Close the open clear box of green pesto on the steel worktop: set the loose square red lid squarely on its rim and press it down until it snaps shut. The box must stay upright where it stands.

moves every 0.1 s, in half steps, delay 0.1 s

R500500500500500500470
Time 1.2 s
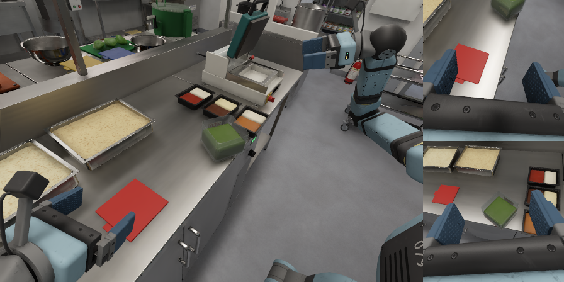C543 R570546397411536527527493596094e667604421 L465584294530541586594505465094e488631188

R490506494501498498500
R475516484501494498500
R456528472500488496500
R439540462501484491500
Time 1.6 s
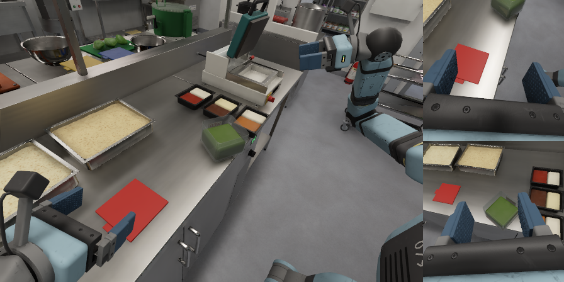C543 R566548394410537525523492597064e664604421 L465584294530541586594505465094e488631188

R427546454501480491500
R423548449503478492500
R423550449503478492500
R423550449501480491500
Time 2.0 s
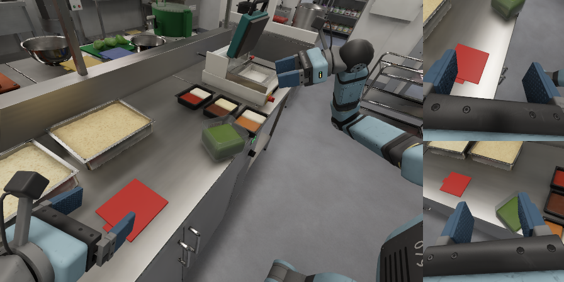C543 R548560382411544510505489599064e646611419 L465584294530541586594505465094e488631188

R423550449501480491500
R422550448503478492500
R423550449503478492500
R423550449502480489500
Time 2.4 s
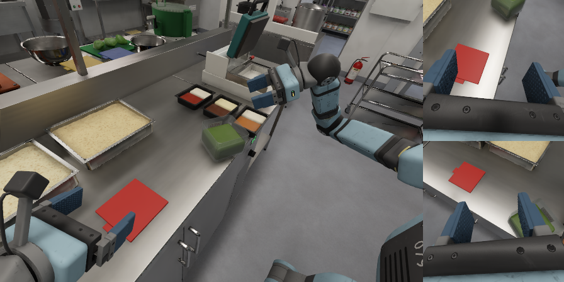C543 R532570372413549498491488599064e635615416 L465584294530541586594505465094e488631188

R424550452502480489500
R422550451503478492500
R423550449503478492500
R425550450501480491500
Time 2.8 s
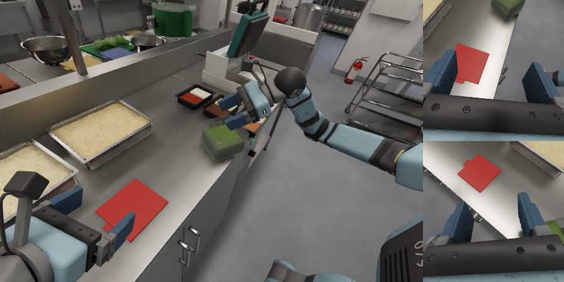C543 R515581361418555485474487596064e620618410 L465584294530541586594505465094e488631188

R425550450501480491500
R425550450501478491500
R424548452501478491500
R424548452503480492500
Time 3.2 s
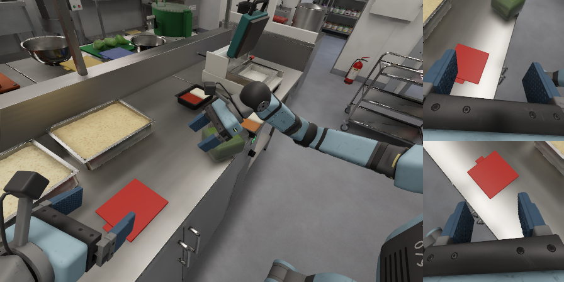C543 R496594348427562471455489589064e603621400 L465584294530541586594505465094e488631188

R424550452503480492500
R426550453501480491500e439504450
R426550453501480491500e439502447
R424550452501480491500e440496445
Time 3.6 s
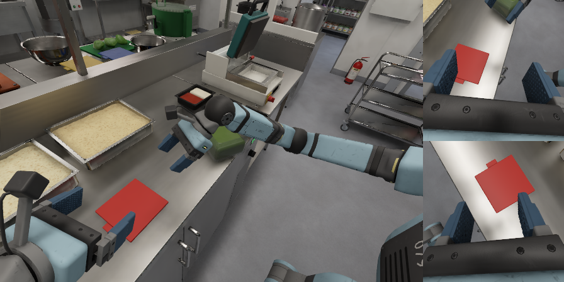C543 R481604338436567462443491582064e593621392 L465584294530541586594505465094e488631188

R426550453503480492500e439490443
R427552454503478492500e440488438
R427554454501480491500
R429558455501480491500
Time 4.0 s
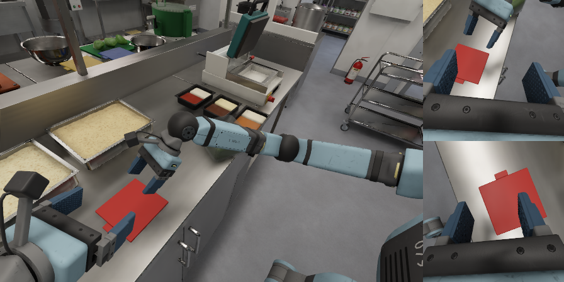C543 R465616327448572454429494571064e579619379 L465584294530541586594505465094e488631188

R430562458503480492500
R433564460503480492500
R439566462503482492500
R445564467502486494500
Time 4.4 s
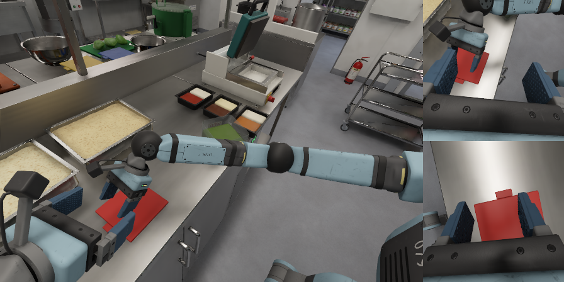C543 R448632316462576447418499557064e563612356 L465584294530541586594505465094e488631188

R457556475500492496500
R472542485
R484524495
R493508500
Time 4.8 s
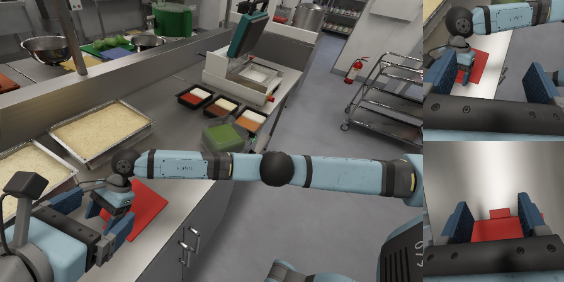C543 R441641311466577446416501554064e557606342 L465584294530541586594505465094e488631188

hold
hold
hold
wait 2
R501500503
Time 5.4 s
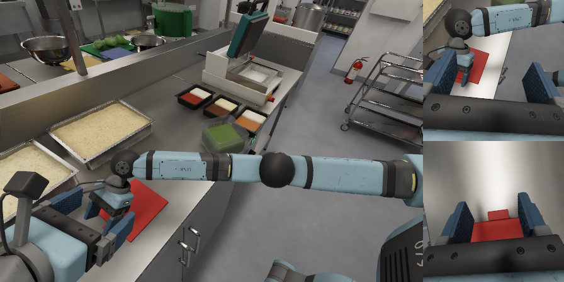C543 R441641311466577446416500554064e557606341 L465584294530541586594505465094e488631188

hold
hold
R500502500
R500514500
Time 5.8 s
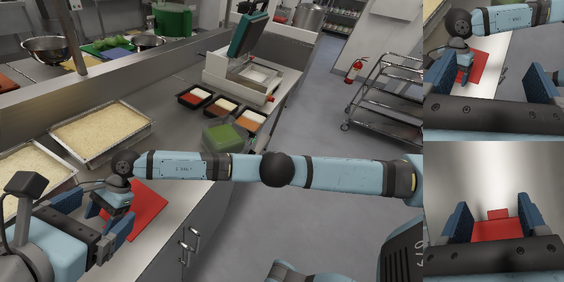C543 R441641312466577446416500554064e557606342 L465584294530541586594505465094e488631188

R500526500
R500536500
R500542500
R500536500
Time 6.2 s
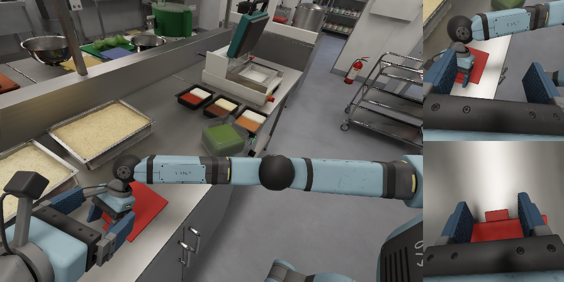C543 R441648312466577446416500554064e557607340 L465584294530541586594505465094e488631188

R501526498
R501514498
hold
hold
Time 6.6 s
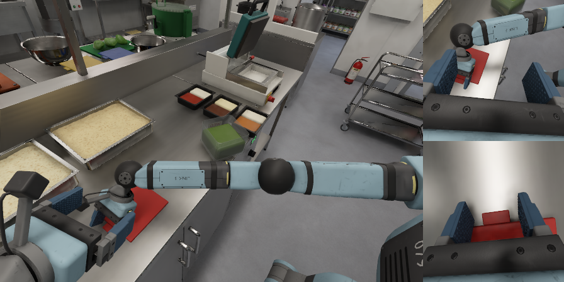C543 R441653311466577446416500554064e557608338 L465584294530541586594505465094e488631188

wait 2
R499500502500500500460
R499500502500500500460
R500500500500500500460
R501500498500500500460
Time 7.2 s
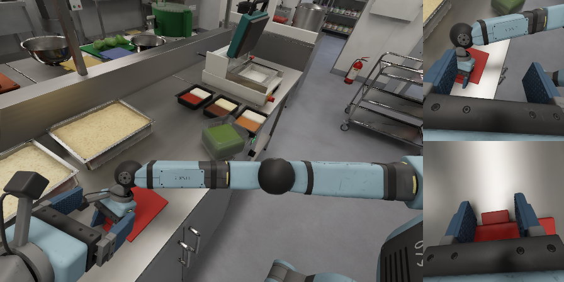C543 R441653312466577446416500554039e556608337 L465584294530541586594505465094e488631188

R500500500500500500490
R500500500500500500490
R500500500500500500490
hold
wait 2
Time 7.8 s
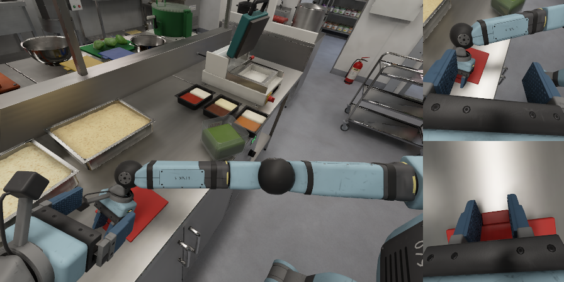C543 R441653312466577446416500554039e556608337 L465584294530541586594505465094e488631188

hold
hold
hold
R498500499
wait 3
R502480501
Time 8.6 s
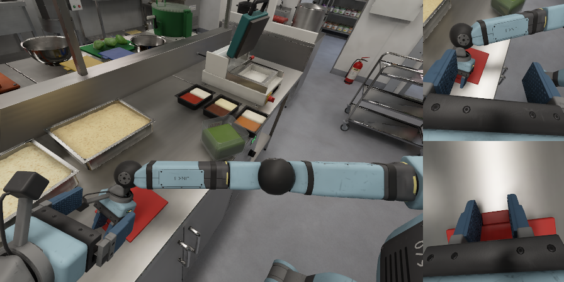C543 R441653312466577446416500554039e556607337 L465584294530541586594505465094e488631188

R503458502
R513440517500502500500
R523428531500506500500
R535426546500510500500e533522582
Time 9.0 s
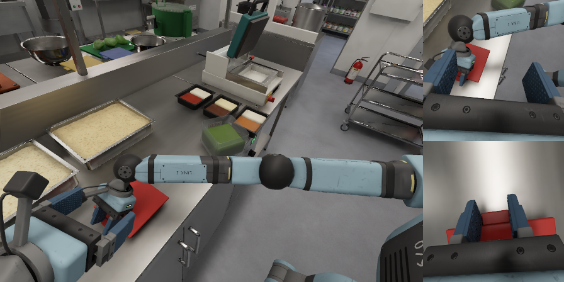C543 R442644313465577447416500555039e558608344 L465584294530541586594505465094e488631188

R541426552500512500500
R543428556498512499500
R544432558498512499500
R546440565500512500500
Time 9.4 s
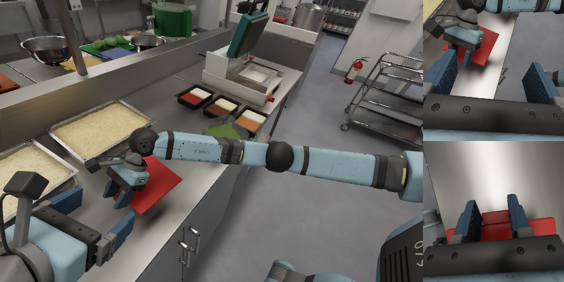C543 R450628324460577450422500562039e566612362 L465584294530541586594505465094e488631188

R552450571500512500500
R556462576500512500500
R558474580500512500500e553516562
R560484581498512499500
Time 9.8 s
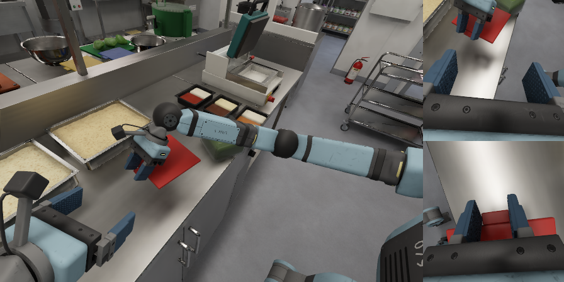C543 R462617339455577454428499569039e576612378 L465584294530541586594505465094e488631188

R560492581498512499500
R560496581500512500500
R560500581500512500500
R561500583501512498500
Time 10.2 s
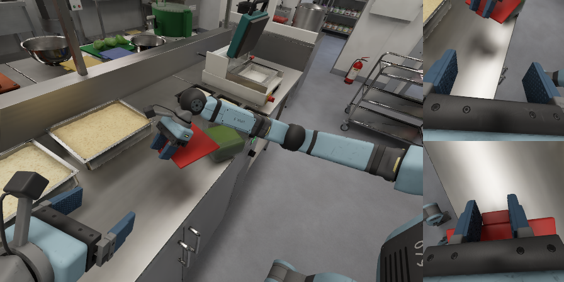C543 R475614357451577458435500576039e589616391 L465584294530541586594505465094e488631188

R562502582499512497500
R560500581498512499500
R560500581500512500500e566512534
R560502581500512500500
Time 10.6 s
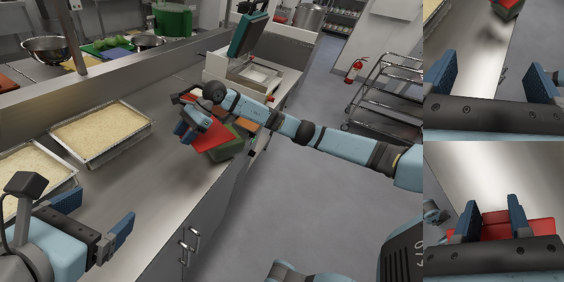C543 R490614378447577464444500583039e608619404 L465584294530541586594505465094e488631188

R560506578500512500500
R555518570501510498500
R545528559501508498500
R529532540500506500500
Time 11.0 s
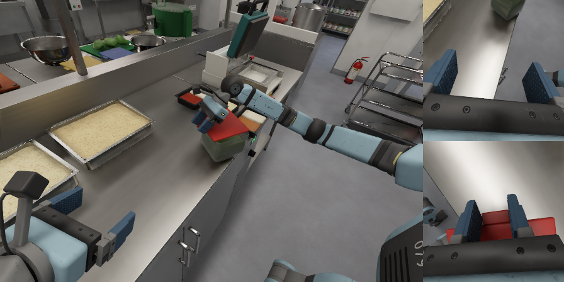C543 R503617395444577469451500587039e622621410 L465584294530541586594505465094e488631188

R515528521500502500500
R506516509
R502504504
hold
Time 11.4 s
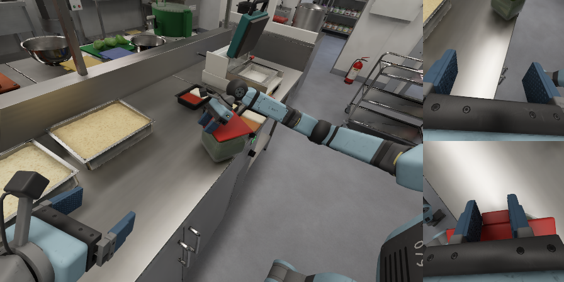C543 R506622399444577469452500588039e625622410 L465584294530541586594505465094e488631188

hold
R498506499
R498514499 L500500500
R500516500
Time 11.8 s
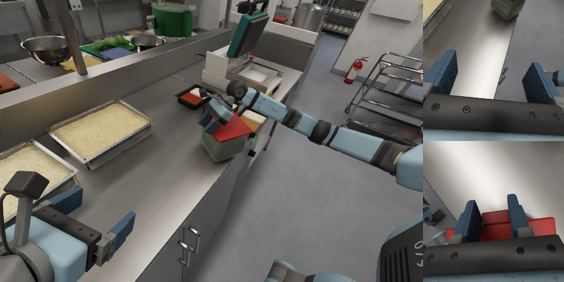C543 R506623399444577469452500588039e626622410 L465584294530541586594505465094e488631188

R500512500
R500506500
hold
hold
hold
